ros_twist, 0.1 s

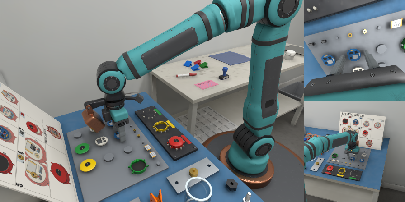R 674 -36 826, 0 0 -100, -20 98 0, 56. Camera 707 527 1302, -23 -82 -53, -96 29 -3

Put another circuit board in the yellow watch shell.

twist: {linear: {x: 0.000, y: 0.000, z: 0.000}, angular: {x: 0.00, y: 0.00, z: 0.00}}
gripper: {position: 0.036}
